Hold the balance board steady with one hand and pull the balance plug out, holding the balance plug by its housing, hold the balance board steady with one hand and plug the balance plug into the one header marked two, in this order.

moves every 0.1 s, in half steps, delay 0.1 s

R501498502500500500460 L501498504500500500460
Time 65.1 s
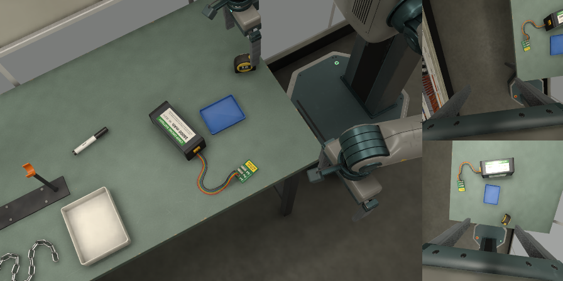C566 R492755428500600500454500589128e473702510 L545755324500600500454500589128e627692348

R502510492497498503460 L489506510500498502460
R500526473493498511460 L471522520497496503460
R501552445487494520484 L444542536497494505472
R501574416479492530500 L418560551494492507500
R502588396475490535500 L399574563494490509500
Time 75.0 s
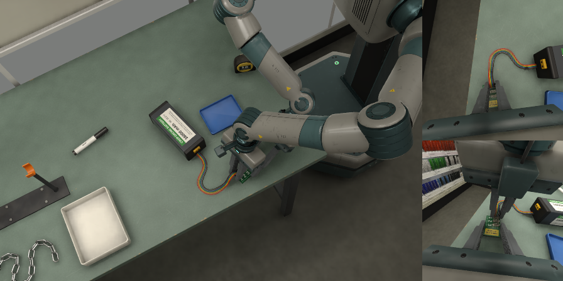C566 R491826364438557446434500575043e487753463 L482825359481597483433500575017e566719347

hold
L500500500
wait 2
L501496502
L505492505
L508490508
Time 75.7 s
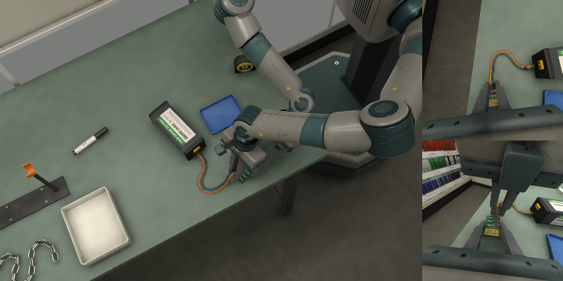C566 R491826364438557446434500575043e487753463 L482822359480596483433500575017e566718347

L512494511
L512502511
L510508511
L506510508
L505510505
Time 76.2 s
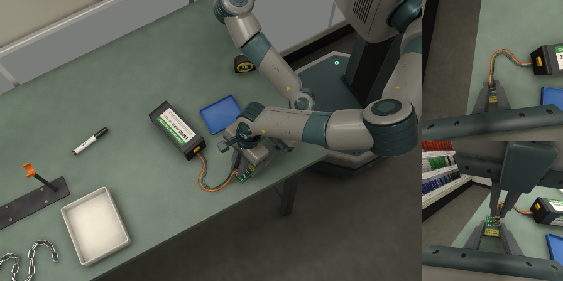C566 R491826364438557446434500575043e487753463 L484822361480596483433500575017e568717347

hold
L502506500
hold
hold
hold
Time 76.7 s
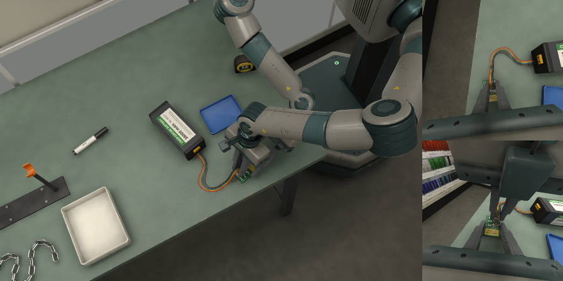C566 R491826364438557446434500575043e487753463 L485823362480596483433500575017e567717347

L498500500
hold
L498502500
L498504500
L498506500
L498508500
L500512500
L498514500
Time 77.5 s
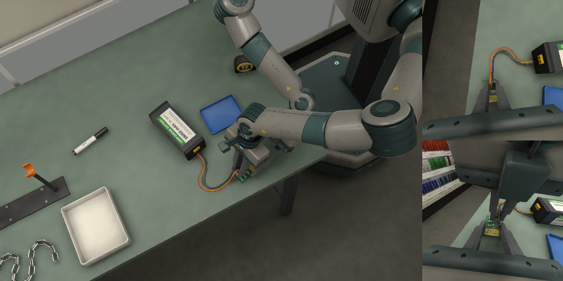C566 R491826364438557446434500575043e487753463 L485824362481597483433500575017e567717347

L498520500
L498522500
L498528500
L498532500
L498532500
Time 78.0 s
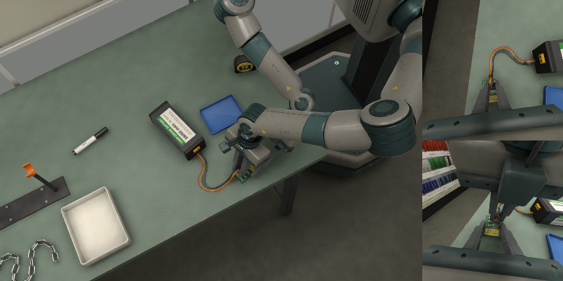C566 R491826364438557446434500575043e487753463 L485825362480596482433500575017e566718347

hold
hold
hold
L498516500
L498506500
L498500500e503504497
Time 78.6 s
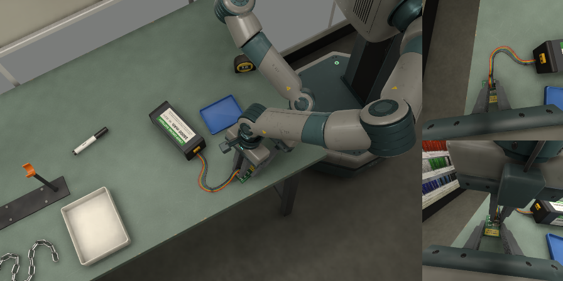C566 R491826364438557446434500575043e487754463 L485825362480596482433500574017e566718347

L498496500
L498494500
hold
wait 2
L500500500500500500500
hold
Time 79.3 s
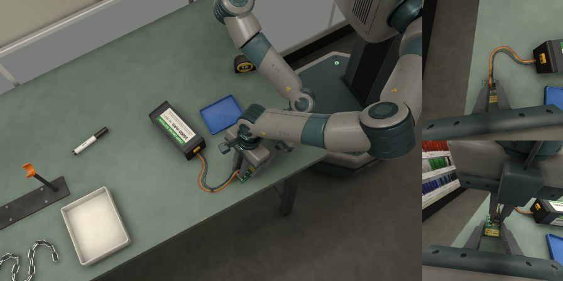C566 R491826364438557446434500575043e487753463 L485825362481597483433500575017e567719346

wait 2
R500524502505500495500 L500500500500500500517
R500516502503500497500
R500508502502500499500
R501500502500500500526 L500498502500500500526
R501498502 L500482502
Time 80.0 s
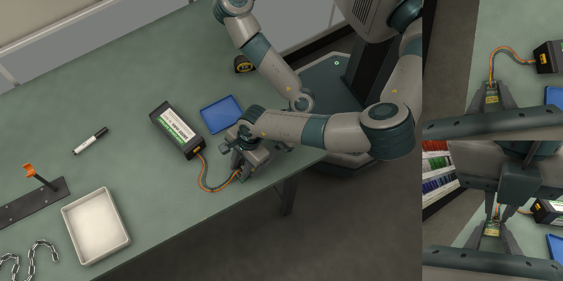C566 R491826364438557446434500575043e486753463 L485825361481597483433500575049e567719346

L501460504
R502496499 L503438505
R504492501 L505422505
R510480509 L506412508
R518464519 L510408511
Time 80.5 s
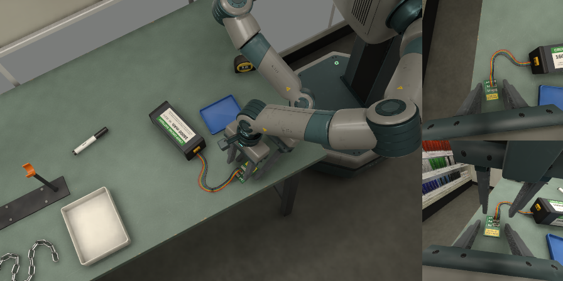C566 R491826364438557446434500575069e486753463 L485817361481597483433500575060e569714347

R530442532e499456506 L511406513
R540426538 L513408513
R542422539 L511418513
R539430536 L510430511
R526448529 L506448508
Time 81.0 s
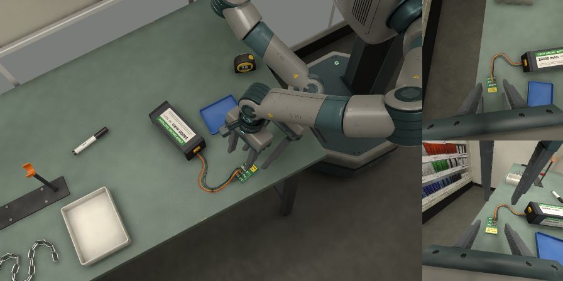C566 R497815369438557445434500575069e486745464 L487799363480597483434500575060e575706349

R518464521 L503464505e504494501
R509478512
L501490502
hold
hold
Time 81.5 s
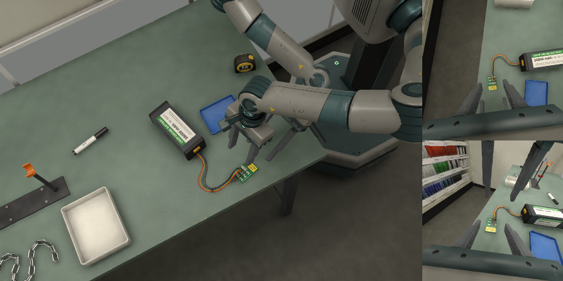C566 R500809372438557446434500575069e486740465 L487794364481597483433500575060e577703349

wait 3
L503496505
hold
hold
R501498502 L503498505
hold
hold
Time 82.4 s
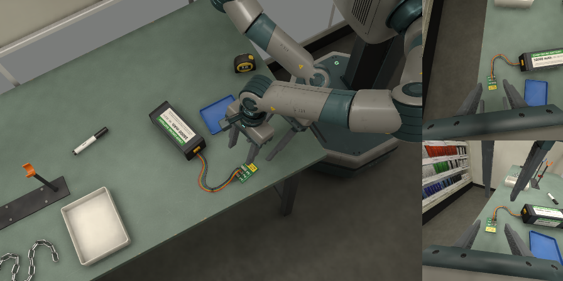C566 R500809372438557446434500575069e486740465 L488793364481597483433500575060e578703349

hold
hold
hold
hold
hold
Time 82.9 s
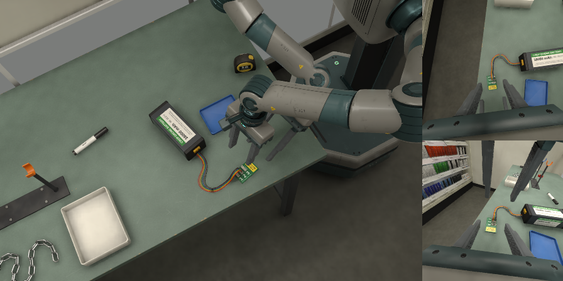C566 R500809372438557446434500575069e486740465 L488794364481597483433500575060e578703349

done
